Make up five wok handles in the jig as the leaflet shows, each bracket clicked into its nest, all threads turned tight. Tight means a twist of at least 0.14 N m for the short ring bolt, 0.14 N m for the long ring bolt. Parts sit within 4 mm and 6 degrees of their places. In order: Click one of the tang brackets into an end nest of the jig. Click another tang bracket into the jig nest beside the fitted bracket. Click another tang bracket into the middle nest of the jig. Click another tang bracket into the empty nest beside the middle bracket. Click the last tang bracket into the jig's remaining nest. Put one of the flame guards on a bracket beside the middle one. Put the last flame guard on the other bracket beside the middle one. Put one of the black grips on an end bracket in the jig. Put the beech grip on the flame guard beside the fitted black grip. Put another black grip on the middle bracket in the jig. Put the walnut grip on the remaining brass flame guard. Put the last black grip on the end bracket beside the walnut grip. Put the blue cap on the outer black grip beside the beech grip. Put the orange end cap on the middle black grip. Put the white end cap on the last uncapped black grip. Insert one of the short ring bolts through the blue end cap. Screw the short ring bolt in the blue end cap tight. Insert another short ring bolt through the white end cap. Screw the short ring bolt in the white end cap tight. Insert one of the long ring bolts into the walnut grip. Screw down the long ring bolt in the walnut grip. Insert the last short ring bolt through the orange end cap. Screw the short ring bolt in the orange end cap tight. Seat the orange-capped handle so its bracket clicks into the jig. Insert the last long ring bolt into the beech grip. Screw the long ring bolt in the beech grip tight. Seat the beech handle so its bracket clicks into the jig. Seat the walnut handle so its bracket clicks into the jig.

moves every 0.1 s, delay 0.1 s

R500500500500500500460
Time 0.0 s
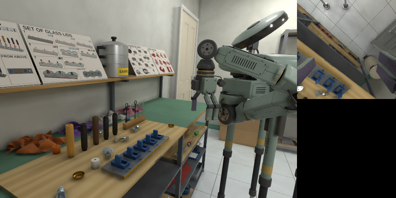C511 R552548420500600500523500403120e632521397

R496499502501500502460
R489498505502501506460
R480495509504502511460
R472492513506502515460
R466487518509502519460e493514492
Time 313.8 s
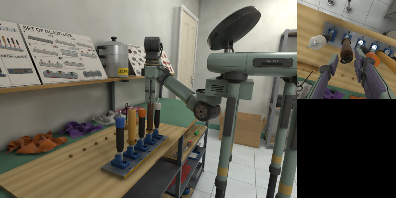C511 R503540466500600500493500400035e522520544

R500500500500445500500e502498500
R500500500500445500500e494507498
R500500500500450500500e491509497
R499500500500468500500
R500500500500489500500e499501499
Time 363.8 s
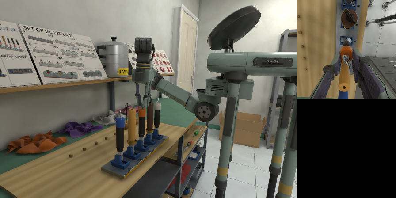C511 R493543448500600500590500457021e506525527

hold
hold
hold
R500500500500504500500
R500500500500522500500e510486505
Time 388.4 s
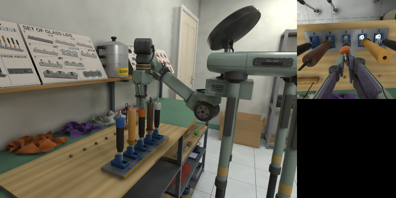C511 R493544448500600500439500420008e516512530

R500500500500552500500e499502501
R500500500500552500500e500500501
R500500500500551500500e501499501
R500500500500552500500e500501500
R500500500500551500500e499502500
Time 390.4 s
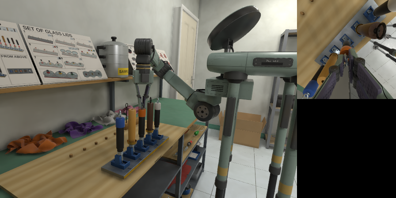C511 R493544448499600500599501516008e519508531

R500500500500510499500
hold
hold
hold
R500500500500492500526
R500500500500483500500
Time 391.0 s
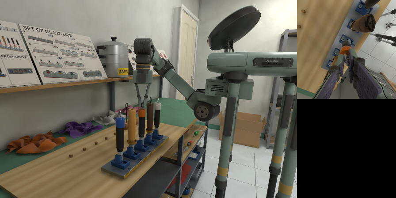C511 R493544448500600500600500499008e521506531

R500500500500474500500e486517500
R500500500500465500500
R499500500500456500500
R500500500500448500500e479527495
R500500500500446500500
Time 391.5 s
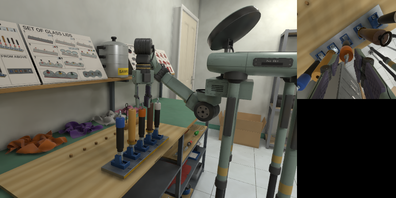C511 R493544448500600500585500553035e514515530

R500501500500446500500e490513496
R500501500500446500500e500500500
R501500500500446500500e502497501
R500500500500445500500e500500500
R500500500500444501500e499501499
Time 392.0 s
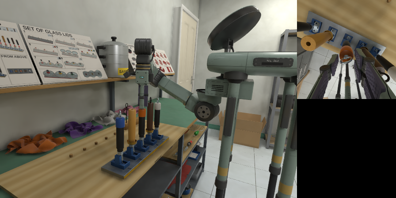C511 R493544448500600500498500600034e509521529

R500500500500445500500e501499500
R500500500500445500500e501498500
R500500500500446500500e500501500
R500500500500445500500e499502500
R500500500500444500500e501499500
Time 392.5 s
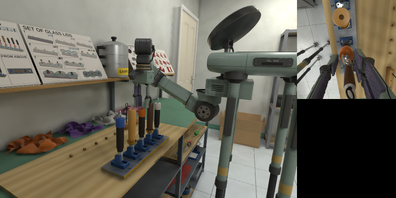C511 R493544448500600500413500549034e509521528

R500499500500445500500e501498501
R500500500500446500500e499501500
R500500500500446500500e499501500
R500500500500446500500e501499500
R500500500500445500500e502498500
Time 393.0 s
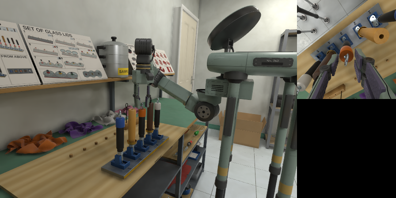C511 R493544448500600500414500449034e509521528

R500500500500446500500e500501500
R500500500500445500500e499501499
R500500500500445500500e500499500
R500500500500445500500e501498500
R500500500500444500500e500500500
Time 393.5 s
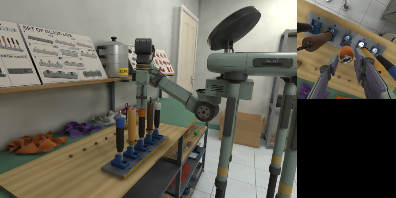C511 R493544448500600500500500400034e509521529

R500500500500445500500e498502499
R500500500500445500500e492510496
R500500500500449500500e491512494
R500501500500468500500
R500500500500489500500
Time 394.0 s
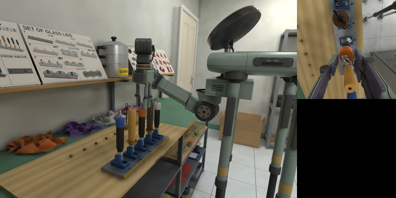C511 R493544448500600500586500449034e507525527

hold
hold
R500500500500501500474
hold
hold
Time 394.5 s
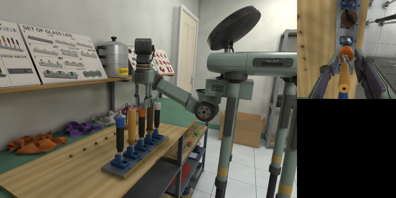C511 R493544448500600500590500457034e506526527

hold
hold
hold
R500500500500503500500
R500500500500523500500
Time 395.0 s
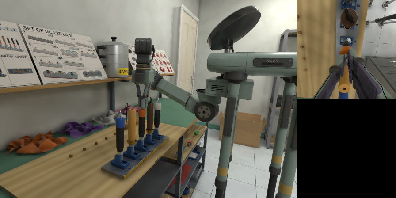C511 R493544448500600500590500457007e506526527

R500500500500544500500
R500500500500553500500e521471509
R500500500500555500500
R500500500500556500500e514483504
R500500500500555500500e504496501
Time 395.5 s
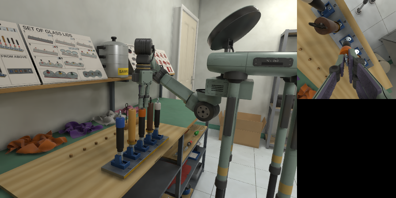C511 R493544448500600500536500407007e514514530

R499500500500554500500e502498501
R500500500500555500500e502498501
R500500500500556500500e501500501
R500500501500555500500e500501501
R500501501500555500500e501499501
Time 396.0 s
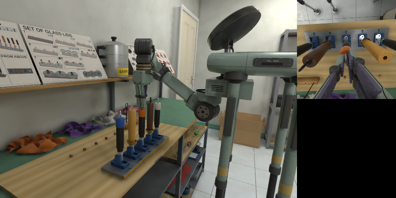C511 R493544448500600500438500422007e516512530

R500501500500554500500e500501501
R500500500500555500500e499502500
R500500500500555500500e498502500
R500500500500555500500e499501500
R500500500500555500500e502498500
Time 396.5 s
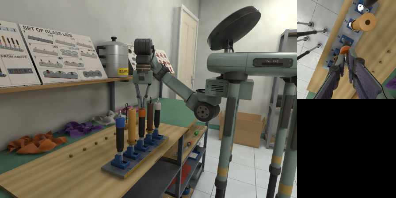C511 R493544448500600500401500514007e516513531

R500500500500555500500e503497501
R500500500500556500500e500500500
R500500500500555500500e497503499
R500500500500554500500e497503499
R500500500500554500500e500499500
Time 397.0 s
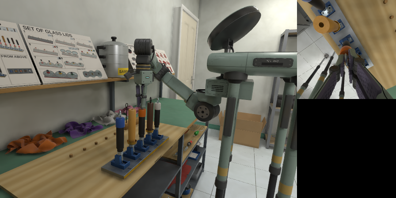C511 R493544448500600500463500593007e516513531

R500501500500554500500e502497500
R500501500500555500500e501499500
R500500500500553500500e500500499
R500500500500545500500e500499499
R500500500500536500500e500500499
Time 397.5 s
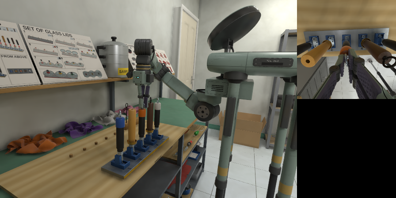C511 R493545448500600500560500580007e516512531

R500500500500526500500e497503499
R500500500500518500500
R500500500500509500500
hold
hold
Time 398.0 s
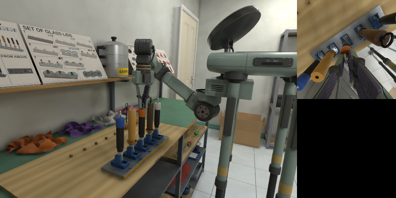C511 R493544448500600500589500545009e516512531

R500500500500508500500
R500500500500515500500e504495500
R500500500500511500500
hold
hold
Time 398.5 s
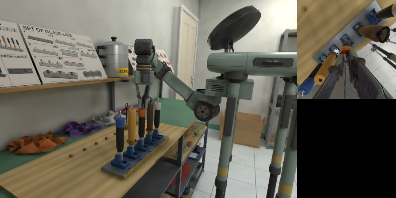C511 R493544448499600500594501533009e518511531

R500500500500508499500
R500500500500515499500
R500500500500511500500
hold
hold
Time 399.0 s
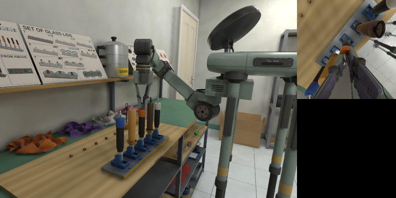C511 R493544448500600500598500520010e519509531

R500500500501509500500
R500500500501515500500
R500500500500512500500
hold
hold
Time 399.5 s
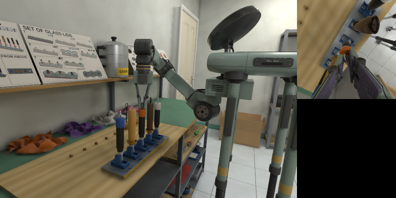C511 R493544448500600500600500506011e522506531

R500500500500508500500e498503500
R500500501500515500500e498503500
R500500501500512499500
hold
hold
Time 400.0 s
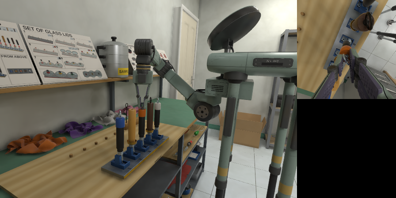C511 R493544448500600500600500492013e521507531

R500500500500493500510
R500500500500484500500
R500500500500479500500
R500501500500478500500
R500500500500485500500
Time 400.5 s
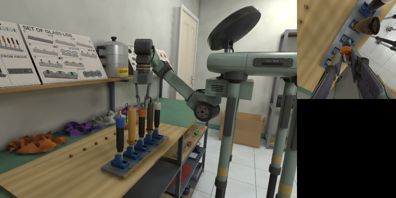C511 R493544448500600500599500513023e519509531

R500500500500494500492e495505499
hold
hold
hold
hold
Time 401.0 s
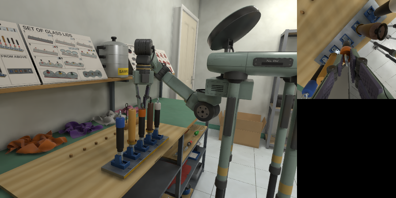C511 R493545448500600500597500526015e517512531

R500502500
R500504500
R500507500
R500509500
R500511500
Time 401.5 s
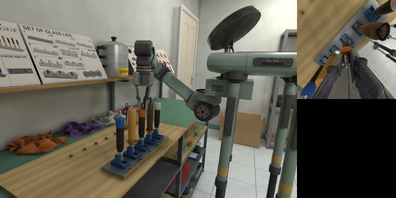C511 R493546448499600500597501526015e517512531

R499514500
R499515500
hold
hold
R498509500501500499509
R498503501
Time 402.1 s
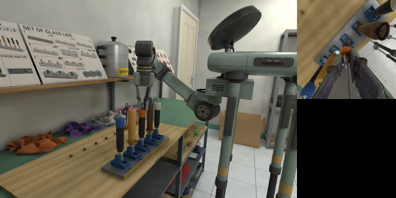C511 R494546448499600500597501526015e517512531

R498496505
R497489512
R493486527499501500500e508505517
R488491541499504500500e512511527
R484500552499509500500e518513534
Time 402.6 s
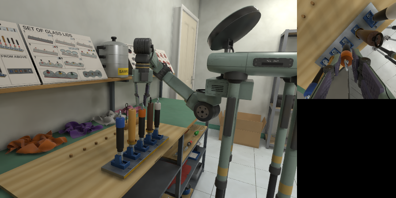C511 R492543454500600500597500525024e519513534

R484506555499515500500e523513536
R484508556498518500500e525515535
R482509557498519500500e529512532
R482510557496518500500e537504529
R483509556493518500500e537507528
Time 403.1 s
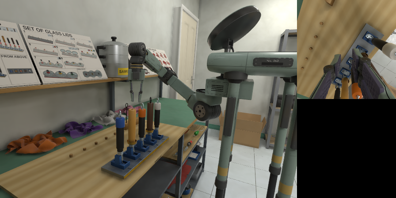C511 R483545484500600496600500498024e532520553

R483508556490518502500
R482509556487518503500
R483509553485517505500e537519524
R484508549485516506500e537517520
R488505539487513506500
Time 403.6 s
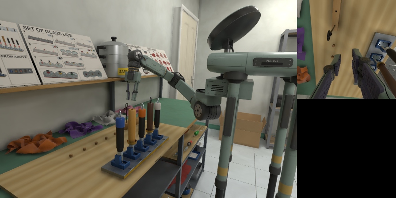C511 R474550514491597476594500466024e551529568

R492504525491508505500
R495502513495505503500
R497501506
R499500502499501501500
R499501501
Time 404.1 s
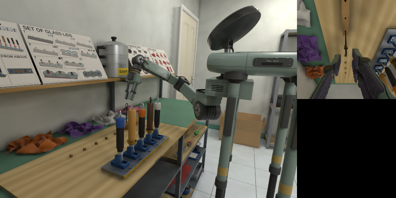C511 R470552527480591463588500452024e560536573

hold
R500500500
hold
hold
R498511495500499500500
R495522491500497500500
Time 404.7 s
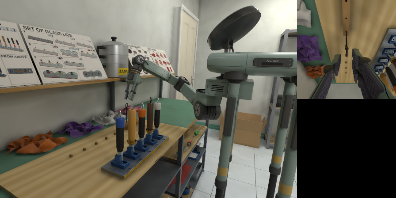C511 R470552528479591463588500452024e560537573

R494525490
R496520492500499500500
R498511495
R499504498
hold
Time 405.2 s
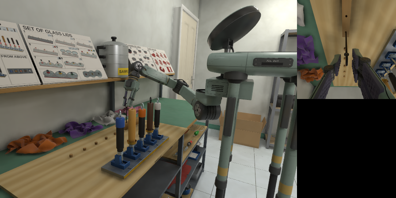C511 R467562523481591462589500454024e558541574

hold
R500500500500500500476
hold
hold
hold
hold
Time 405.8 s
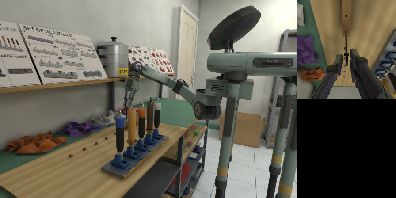C511 R467562523481591462589500454008e558541574

hold
hold
hold
R501497500
R501485500
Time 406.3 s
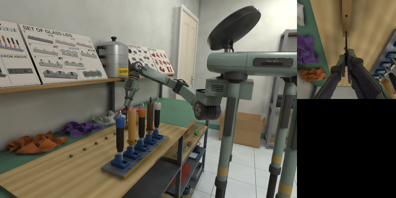C511 R467562523480591462589500454003e558541574

R500471500
R500461499e490480492
R501456495500499500500e490479491
R503459482500496500500
R506465468500493500500
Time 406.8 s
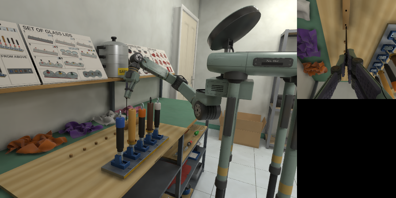C511 R468546523481591462589500455003e555533571

R507471457499490500500
R508475452499489500500
R509476449499488500500
R509477449499488499500
R509477450498488499500e475487479
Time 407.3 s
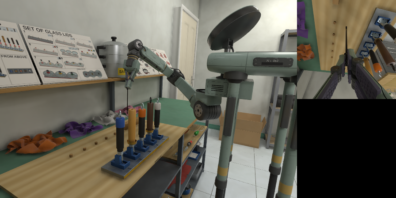C511 R471530499488590459596500472003e546522563

R509476450498488500500e475487477
R509476449499489500500e476485474
R509477449499489500500
R510477449499488500500
R509477450499489500500
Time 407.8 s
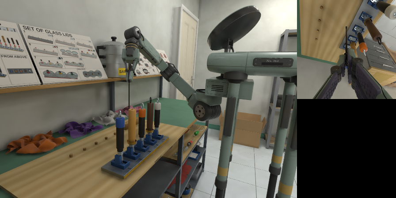C511 R476517471499590456600498494003e532513548

R509476449498489500500e476486462
R509476449498488500500e470495458
R508479453499489499500e473495456
R507481456499490499500e480493457
R506488467499493500500e487496469
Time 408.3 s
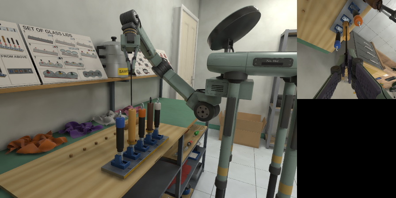C511 R481503441511589456598497518003e516506522

R504495479499495501500e491500481
R502500489
R501503496
R500503500
R500502501
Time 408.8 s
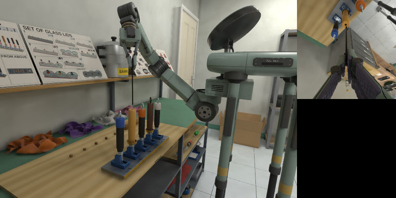C511 R483501433513589456597498524003e514506517

R500501500
hold
hold
hold
R500505500
R500510500500500501500
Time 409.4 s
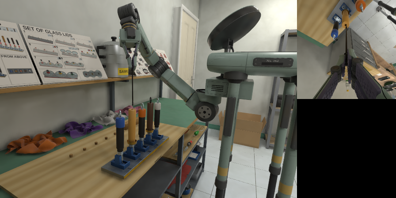C511 R483502433513589456597498524003e514506517

R499511500
R499508500
R500505500
hold
hold
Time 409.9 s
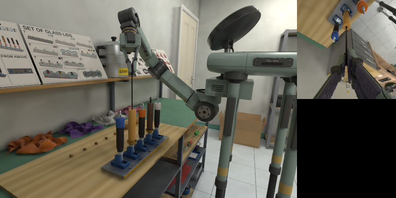C511 R483506433512589456597499524003e513508520

hold
R501510497503500501500
R502522494505500501500
R502533495503500501500
R500539498e494520516
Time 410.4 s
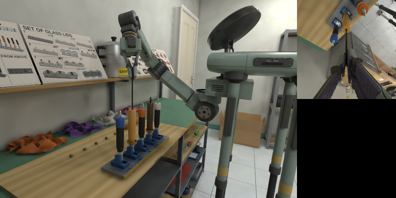C511 R483515431511591460597499524003e512510522

R499542501500500500500e493524517
R500543500
R500538500
R500529501
R500520501
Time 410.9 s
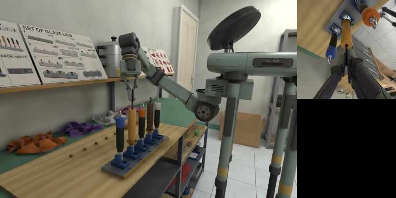C511 R483535431511591460597499524003e510520528

R500513500
R500506500
hold
hold
hold
hold
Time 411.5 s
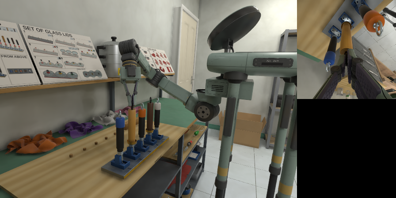C511 R483540431511591460597499524003e510522531

R500500500501496500510
R501500500503490501503
R501499499505483502500
R501499499506477503500e487501476
R500500499507472505500
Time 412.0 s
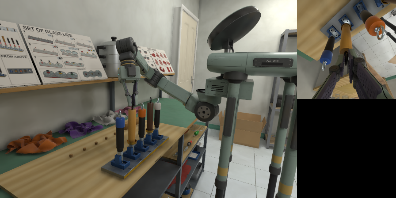C511 R483539431516593467591499542008e508522527

R501501500508468506500
R501500500508465508500
R500500500507465509500
R500500500506466509500
R500500499505465510500
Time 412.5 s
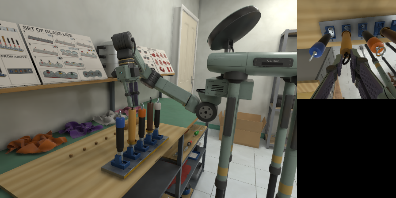C511 R484539431516598490551500586017e502521513

R500500499503465510500e500495490
R500500499502467509500
R500500499501474508500
R500500499500484506500
R500500499500510503500
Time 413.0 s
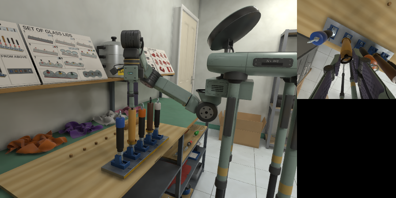C511 R484539431501600500501500600024e502520508

R500500499500536501500
R500500500500549500500
R500499501500552499500
R500499501500552499500e509487503
R500500501500552500500e505493502
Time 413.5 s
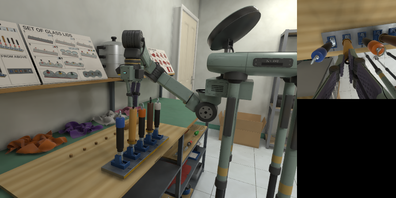C511 R483539430500600500567500574008e507512511

R500500501500553500500
R501500501500548500500e510487502
R501499500500530500500
R500499500500510500500
hold
